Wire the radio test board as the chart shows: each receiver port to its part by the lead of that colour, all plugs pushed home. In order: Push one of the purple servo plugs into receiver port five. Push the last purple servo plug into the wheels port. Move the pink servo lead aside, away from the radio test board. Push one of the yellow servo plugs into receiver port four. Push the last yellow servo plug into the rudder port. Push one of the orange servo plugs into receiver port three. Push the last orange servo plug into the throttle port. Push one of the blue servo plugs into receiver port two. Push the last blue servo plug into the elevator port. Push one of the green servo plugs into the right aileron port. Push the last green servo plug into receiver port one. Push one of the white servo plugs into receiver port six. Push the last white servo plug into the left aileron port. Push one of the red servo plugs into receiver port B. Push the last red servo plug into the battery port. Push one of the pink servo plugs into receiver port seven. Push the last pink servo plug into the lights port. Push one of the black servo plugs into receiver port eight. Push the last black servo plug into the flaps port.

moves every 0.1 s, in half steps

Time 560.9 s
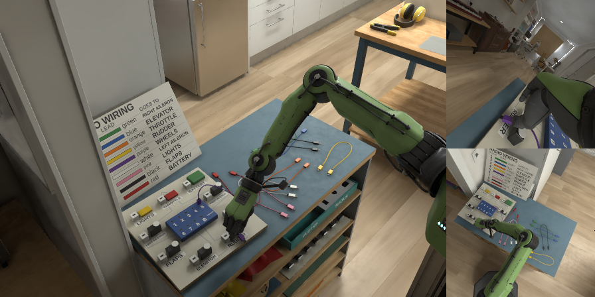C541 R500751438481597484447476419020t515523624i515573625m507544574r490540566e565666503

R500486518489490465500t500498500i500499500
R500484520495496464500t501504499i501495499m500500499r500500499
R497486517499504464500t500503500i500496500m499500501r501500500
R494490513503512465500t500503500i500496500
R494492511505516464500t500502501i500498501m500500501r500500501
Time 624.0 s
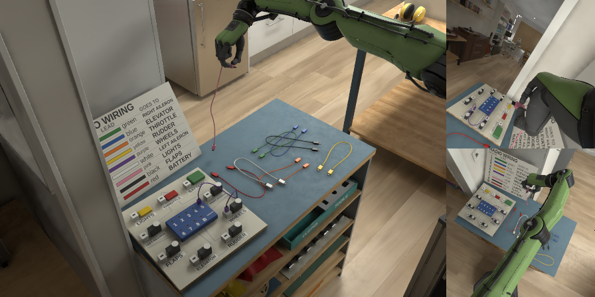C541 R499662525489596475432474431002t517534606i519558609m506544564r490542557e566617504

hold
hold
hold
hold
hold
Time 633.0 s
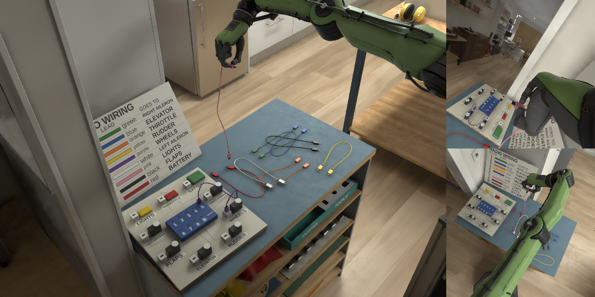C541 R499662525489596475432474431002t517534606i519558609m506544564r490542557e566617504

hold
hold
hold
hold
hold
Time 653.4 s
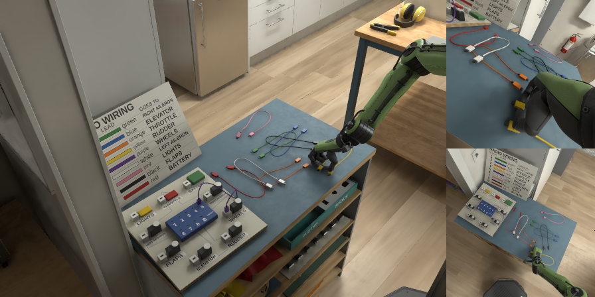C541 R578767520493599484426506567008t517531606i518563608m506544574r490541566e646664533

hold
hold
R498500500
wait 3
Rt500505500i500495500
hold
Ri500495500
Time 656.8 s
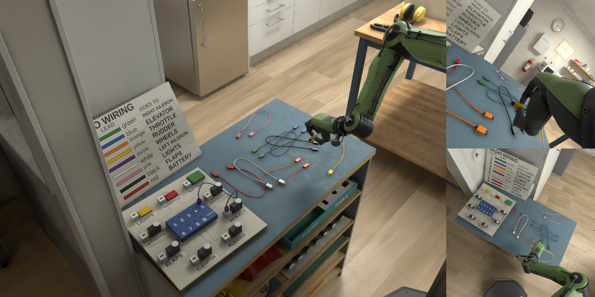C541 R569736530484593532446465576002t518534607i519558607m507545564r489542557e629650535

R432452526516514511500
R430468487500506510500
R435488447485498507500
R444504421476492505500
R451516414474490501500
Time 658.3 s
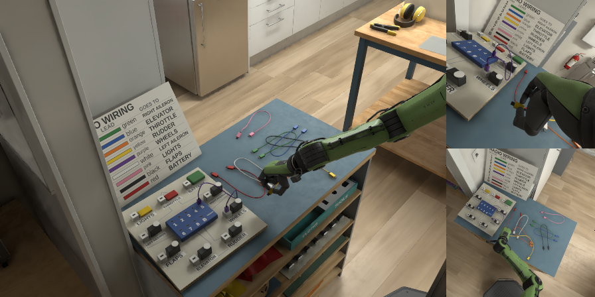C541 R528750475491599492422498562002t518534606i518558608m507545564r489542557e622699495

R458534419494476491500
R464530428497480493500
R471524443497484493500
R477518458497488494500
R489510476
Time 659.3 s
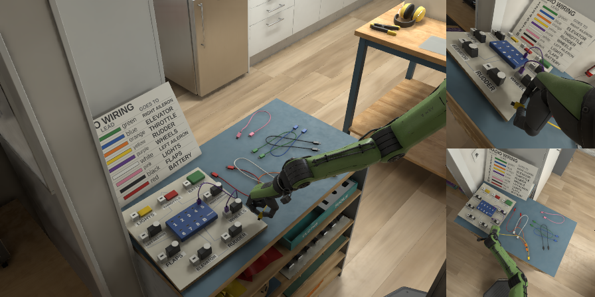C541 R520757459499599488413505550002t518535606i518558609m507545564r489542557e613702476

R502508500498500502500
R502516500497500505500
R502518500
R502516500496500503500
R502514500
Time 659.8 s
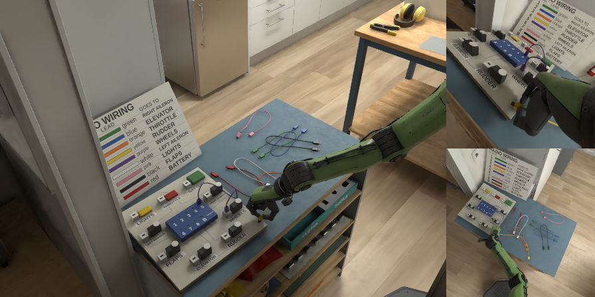C541 R520760459497599486413504549002t518535606i518558609m507545564r489542557e614703477

R502512500
hold
R500502500
hold
hold
Rt501503499i501496498
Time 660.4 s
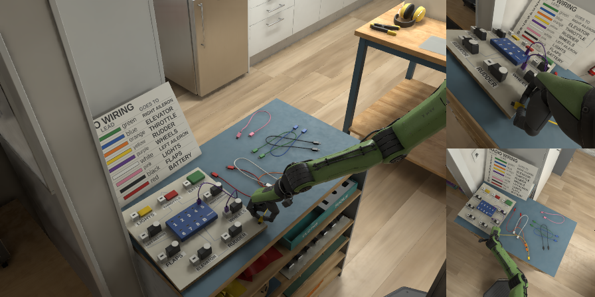C541 R520762459497599485413504549002t518535606i518558609m507545564r489542557e614703476

Rt500501499i500499499
Rt500499500i500501500
Rt500498500i500503500
Rt500496500i500504500
Rt500495500i499506500m500499503r500499503
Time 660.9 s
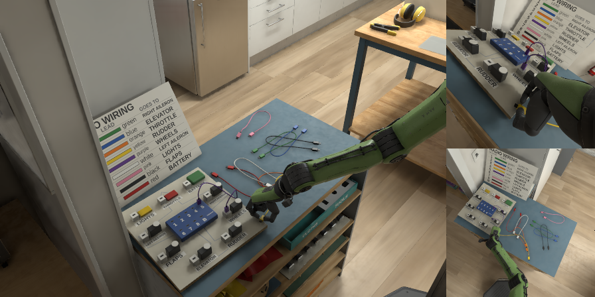C541 R520761459497599485413504549005t518533606i518561608m507545564r489542557e614703476

Rm500500506r500499505
Rm500500506r501498506
R500498500i500501499m500500506r501499505
R500492500m500499505r500499504
R500486500r500500503
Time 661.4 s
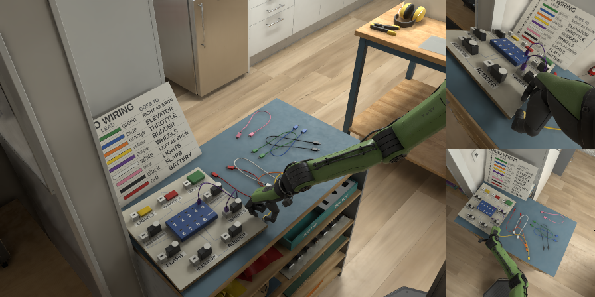C541 R520760459496599485413504550011t518529606i517565608m507544573r490540565e614703477

R503478504502500500500
R505470507502502502500
R509462513504502501500
R509462515505502503500
R506474511
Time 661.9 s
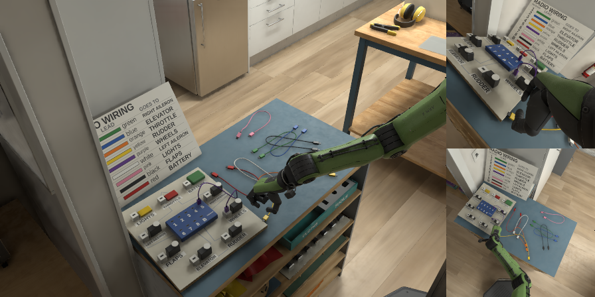C541 R522752462494599489414501551011t518529606i517565607m507543574r490540566e615702481

hold
hold
hold
hold
Rt500500501i500500501
Rt500497504i499504506
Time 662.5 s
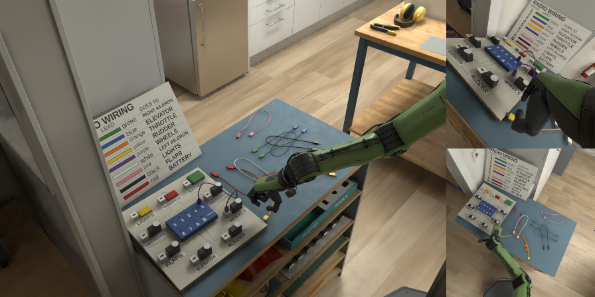C541 R522752462494599489414501551011t518529606i517566608m507543574r490540566e616702482

Rt500487514i497516515
Rt500474518i498530516
Rt499466512i499533508
Rt500473504
Rt498485499i501510498
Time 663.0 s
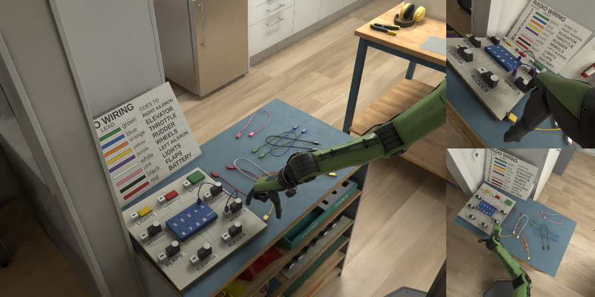C541 R522752462494599489414501551067t518492624i515603624m507543574r490540566e616702482

Rt498494499
Rt498498499
hold
hold
hold
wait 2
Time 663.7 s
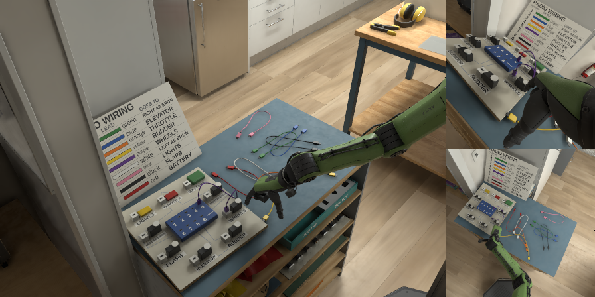C541 R522752462494599489414501551071t515488623i516605623m507543574r490540566e616702482

R505504503492502510500t500513501i500485502
R509508506484504521500t500517501i500481502
R514510508479504527500t499516501i499483501
R512508508475502527500t499514500i499487500
R509510506472502526500t500514500i500487500
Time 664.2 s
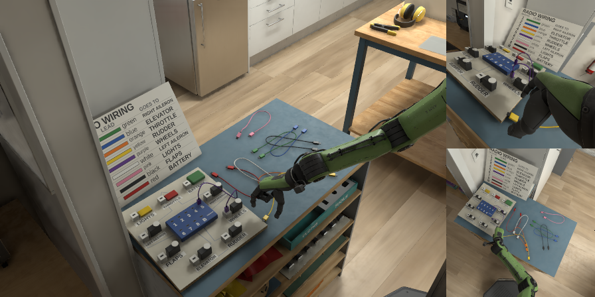C541 R523753462478595476416494553042t515507624i515585625m507543574r490540566e624702489

R507510507472500524500t500513500i500487500
R507510507470498522500t500511500i500488500
R509510506470498522500t500509500i500488500
R510510508469496520500t500508500i500495500
R508510509469496518500t500509500i500495500
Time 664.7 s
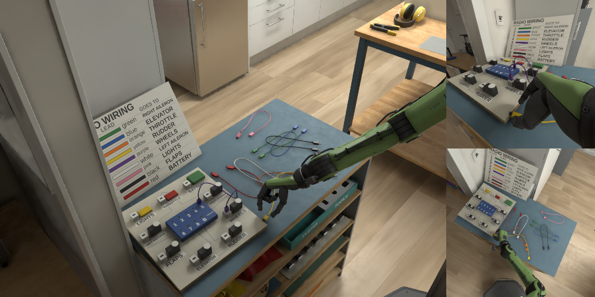C541 R525755463461579453417491554016t515524624i515566625m507543574r490540566e631701497

R508512509467496517500t500501499i500496499
R505512507467496517500t501505498i501491498m500500497r500500497
R505512507469494516500t500499500i500499500m499500500r500499500
R505514505472494514500t500504500i500498500m499500500r500500499
R502520500483498509500t500506499i500497499m500500497r500501498
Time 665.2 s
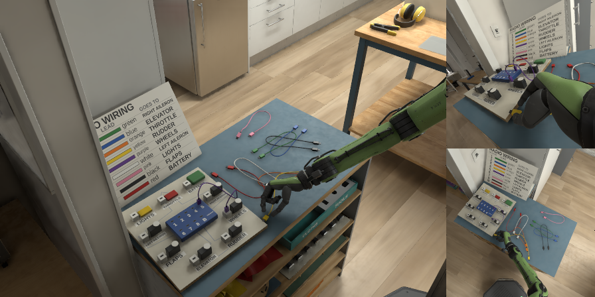C541 R526758464453557432415494553009t515528624i515562625m506543573r490540565e633701498

R497522493t500499500i500501500m500500501r500500501
R494520491t500501500i500498500m500500501r500500501
R497516493t500498501i499504501m500500503r500500502
R497508496500500500500t500502500i500499500m500500501
Rt500499501i500503501r500500501
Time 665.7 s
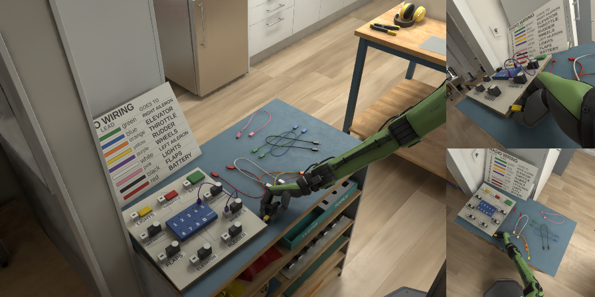C541 R525762463452554431416494553007t515531624i515561625m506543574r490540565e632703493

hold
R500500500
hold
hold
hold
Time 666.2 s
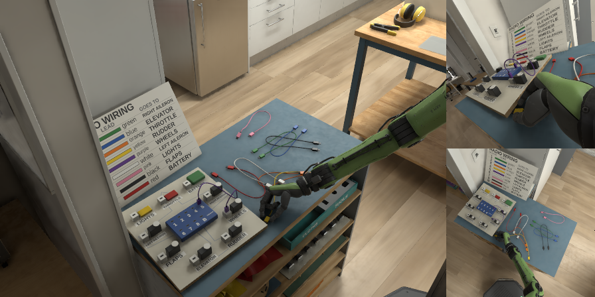C541 R525762463452554431416494553009t515530624i516563626m506543574r490540566e632703493

hold
R500492500
R500484500
R500474500
R502468500
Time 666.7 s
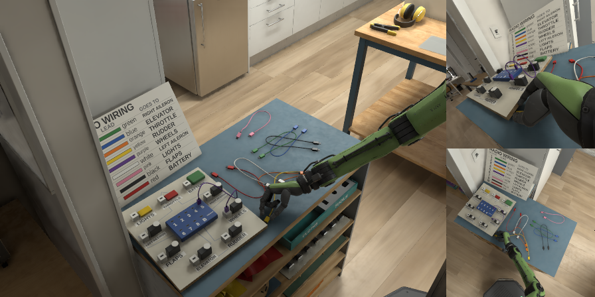C541 R525759463452554430415494553009t515530624i516563626m506543574r490540566e632702495

R500460500500498500500
R500460500
R500474498
hold
R502500500
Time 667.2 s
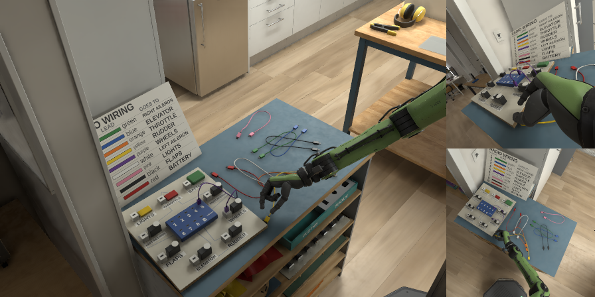C541 R525752463453554430415494552009t515530624i516563626m506543574r490540566e634700500

hold
hold
Rt500496501i499507501
Rt500483502i499518502
Rt500473502i499527502
Rt500465498i499532498
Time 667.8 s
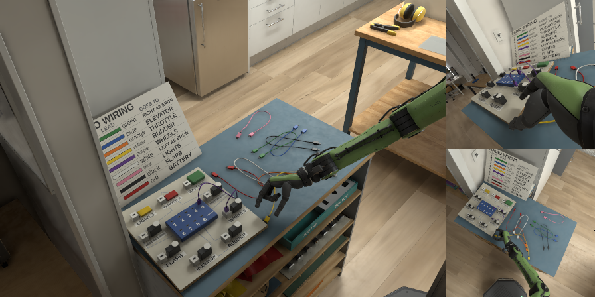C541 R525752463453554430415494552033t515515627i515581628m506543574r490540566e634699500

Rt501474496i501519497
Rt501484496i501514496
Rt500494498
hold
hold
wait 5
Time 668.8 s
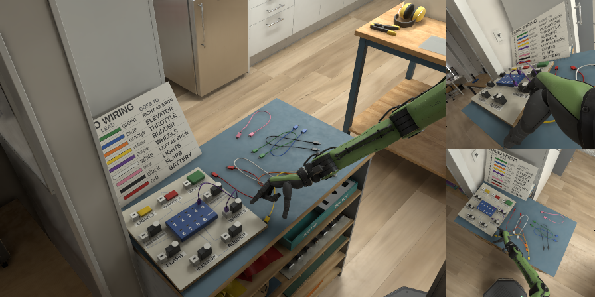C541 R525752463453554430415494552069t515488623i515601625m506543574r490540566e634699500

R500502500511502494500t500514501i500493500
R500504500522506490500t500516499i500489500
R500502498528506486500t500516496
R502502498530504486500t500512489i500489490
R502504498530504486500t500512485i500488483
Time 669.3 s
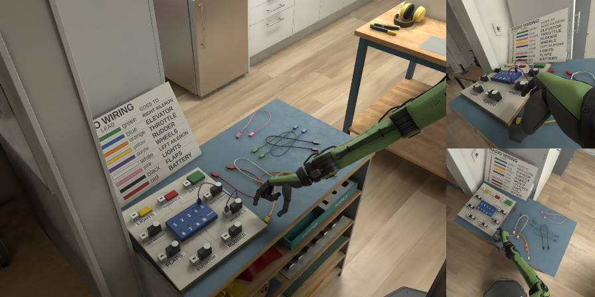C541 R525753463456569442416492554043t515508619i515588624m506543574r490540566e633700500

R500504498530502484500t501511487i501489484
R499504496530502484500t501513492i501491491
R499504496529502482500i501490497
R499504496527502481500t501511500i501489500
R499504496527500481500t501507500i501495500
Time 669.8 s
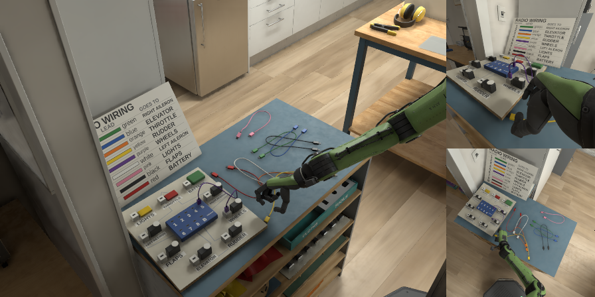C541 R526755464467587463416491554016t517525606i517569608m506543574r490540566e630701495

R497504496526498479500i501495500
R498502498526498479500t501500500i500498500
R497506496522498477500t499494499i500495499m500500499r500500499
R499508494518498478500t500498500i500498500m500501500r500499500
R499506496511498486500r500500499
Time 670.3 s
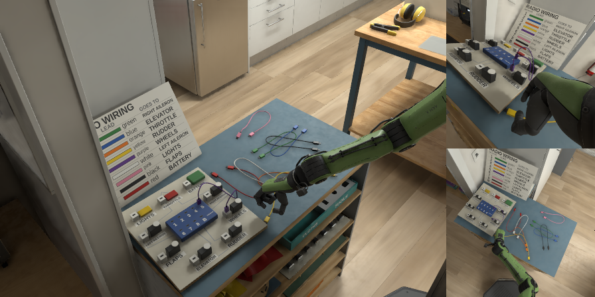C541 R526757464485597482414497551013t517526606i518563607m506543573r490540566e624703487

Rt500504499i500498499m500500499r500500499
Rt500502500i500499500m500500501r500501500
R500500500t500502499i500498499m500499500
R500502500t500500501i500501501m500500501r500500501
R497512496t500501500
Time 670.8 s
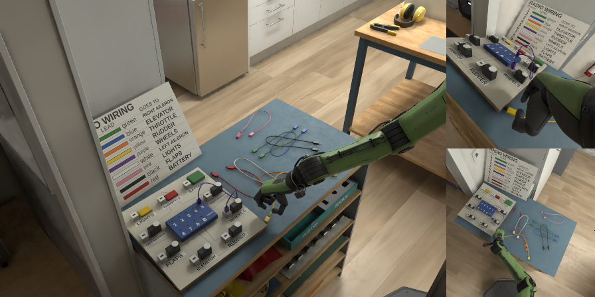C541 R526758464488598484414498550008t517530606i518562607m506543574r490541566e623703486

R495524493498498498500
R494530491t500501500
R497530493498498498500
R499526496
R500520500498498500500
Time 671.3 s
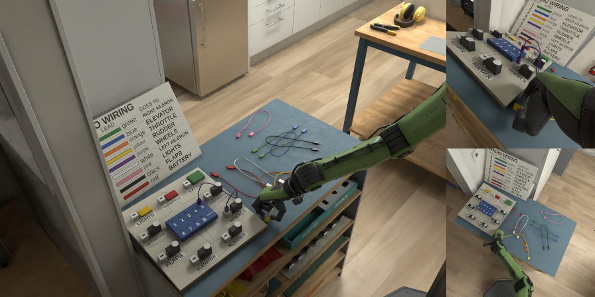C541 R525764462490598482413500549008t517530606i518564608m506543574r490540566e621704482

R500514500
R500512500
R500508500
hold
hold
Rt500504500i500495500
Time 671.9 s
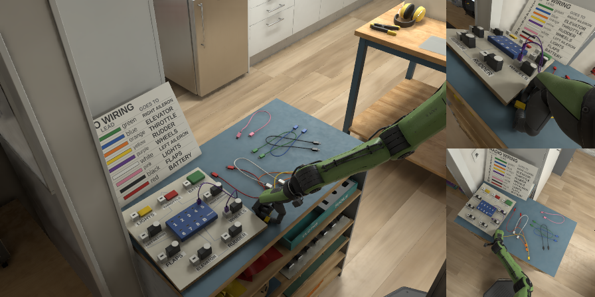C541 R525767462489598481412500548008t517531606i518564608m506543574r490540566e621704482

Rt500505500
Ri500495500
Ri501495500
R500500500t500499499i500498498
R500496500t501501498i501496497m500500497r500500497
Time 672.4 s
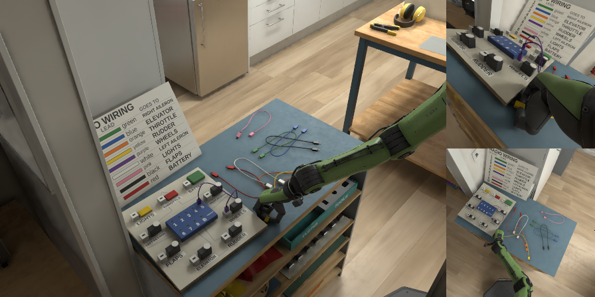C541 R525767462489598481412500548002t517534607i518559609m506543574r490540566e621704482

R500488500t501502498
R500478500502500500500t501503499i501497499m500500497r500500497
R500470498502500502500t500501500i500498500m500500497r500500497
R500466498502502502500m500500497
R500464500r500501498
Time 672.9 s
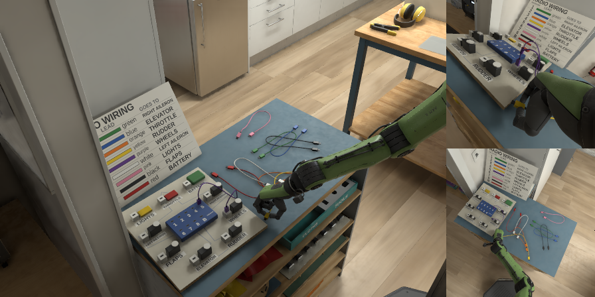C541 R525761462489598483413499549002t518534606i518558608m506543569r490540561e622704484

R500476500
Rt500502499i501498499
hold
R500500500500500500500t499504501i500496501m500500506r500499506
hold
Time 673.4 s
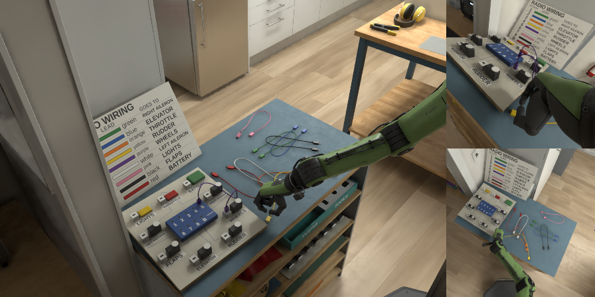C541 R525759462488598483413498550000t518536605i519555607m506543569r490541562e622703485

Rt500503501i500496501
Rt500503500
Rt500504500
R502498502502498500500t500495500i499508499
R505494505506492501500t500491500i498511499
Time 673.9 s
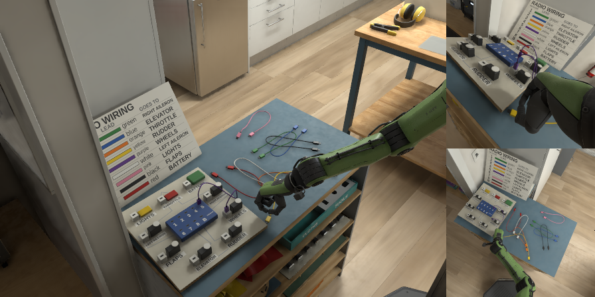C541 R525758462489598484413498549000t517540607i519553608m507543574r490540566e622703485

R508492511511484502500i499510499
R509498513513482502500
R508506509511484502500
R503506504506490501500
hold
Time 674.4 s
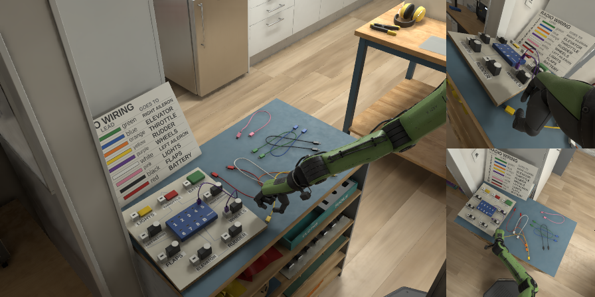C541 R527758465489599491407493537008t517531607i518563607m507543574r490540566e624703488

hold
hold
R502500500
hold
R499508496500500498500
R498518488499500496500
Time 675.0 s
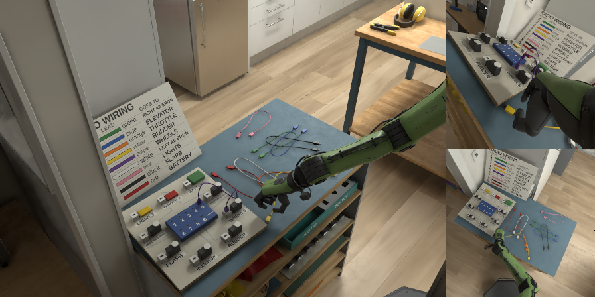C541 R527759465489599491407493537008t517531607i518563607m507543574r490540566e624703487

R495526487499502494500
R496528489499502494500
R498526492499500496500
R499522496
R500516500498500500500
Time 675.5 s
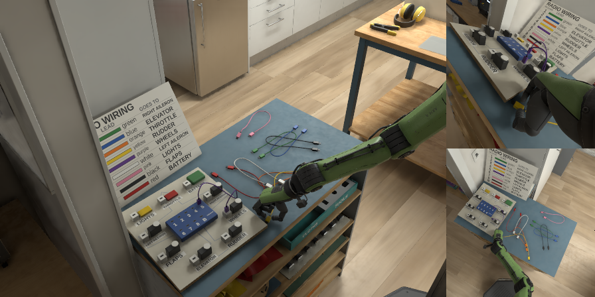C541 R526766462493599490407498538008t517531607i518563607m507543574r490540566e622704482

R500512500
R502508500
hold
hold
hold
Rt500504500i500496500
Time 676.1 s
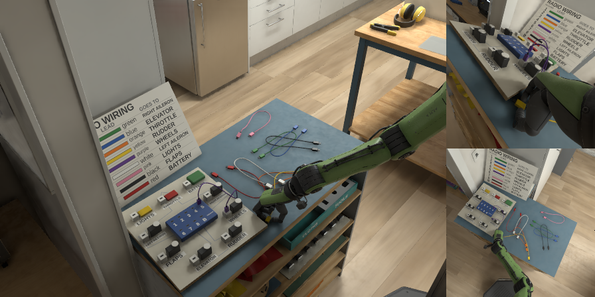C541 R526767462493599489407498538007t517531606i518563607m507543574r490540566e622705482

hold
Ri500496500
Rt500502500i500495500
Rt500499499i500499499r500500499
Rt501502498i501497498m500500497r500500497
